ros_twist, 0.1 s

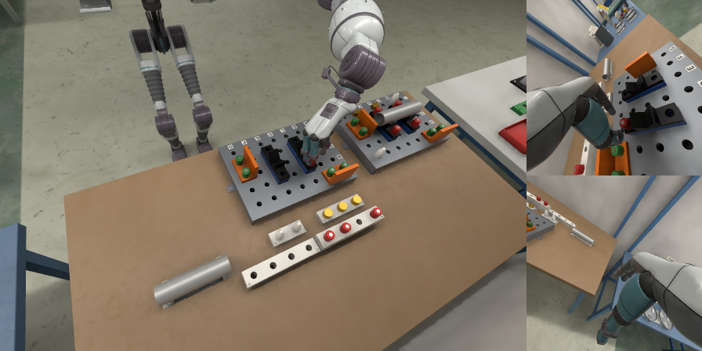R 543 -404 316, 0 0 -100, 100 0 0, 119, tips 21 -14 152, 30 130 154, 6 130 155. L 860 310 124, 26 5 -97, -36 93 -5, 23, tips 21 -28 153, 22 -88 155, 9 -54 93. Base. Camera 1169 -41 674, -45 27 -85, 38 92 9

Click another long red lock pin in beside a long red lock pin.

right_twist: {linear: {x: 0.000, y: 0.000, z: 0.000}, angular: {x: 0.00, y: 0.00, z: 0.00}}
right_gripper: {position: 0.119}
right_thumb: {thumb_x: 0.000, thumb_y: 0.000, thumb_z: 0.000}
right_index: {index_x: 0.000, index_y: 0.000, index_z: 0.000}
right_middle: {middle_x: 0.000, middle_y: 0.000, middle_z: 0.000}
left_twist: {linear: {x: 0.166, y: 0.082, z: 0.084}, angular: {x: 0.00, y: -0.01, z: 0.39}}
left_gripper: {position: 0.023}
left_thumb: {thumb_x: 0.000, thumb_y: 0.000, thumb_z: 0.000}
left_index: {index_x: 0.000, index_y: 0.000, index_z: 0.000}
left_middle: {middle_x: 0.000, middle_y: 0.000, middle_z: 0.000}
cmd_vel: {linear: {x: 0.000, y: 0.000}, angular: {z: 0.00}}
